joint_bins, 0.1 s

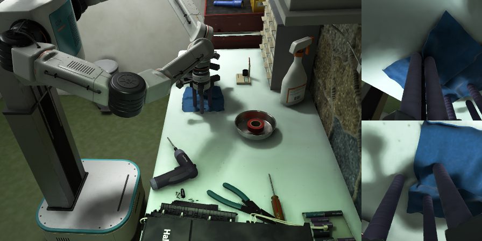R joints 73 19 95 83 38 109 149, 620 -9 15, 0 -5 -100, -87 50 -2, 55. L joints 103 30 54 93 -59 -72 -43, 619 134 22, 0 0 -100, 87 -50 0, 9. Torso joints 735. Camera 690 -1130 808, -12 79 -61, 99 9 -7

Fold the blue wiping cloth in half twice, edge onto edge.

128 127 128 127 128 128 128 101 128 128 128 128 128 128 128 9 128
